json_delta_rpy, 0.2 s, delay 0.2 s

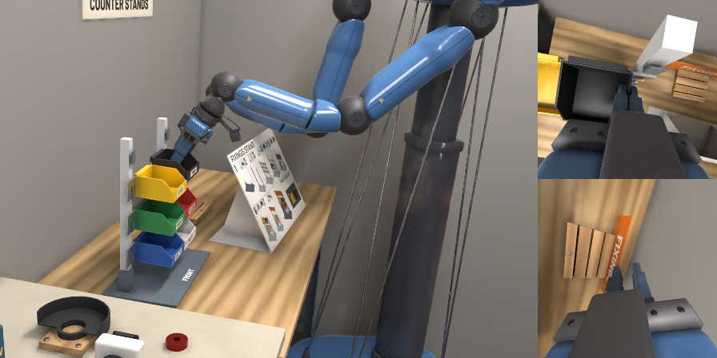R 525 -424 207, 45 -21 -87, 85 -20 49, 21. L 654 -157 284, 37 -35 -86, -69 -72 0, 7. Base. Camera 1274 1125 695, -55 -78 -30, -83 55 8

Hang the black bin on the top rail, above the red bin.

{"left": {"position": {"x": -0.7, "y": 0.4, "z": -4.6}, "grip": 0.00}}
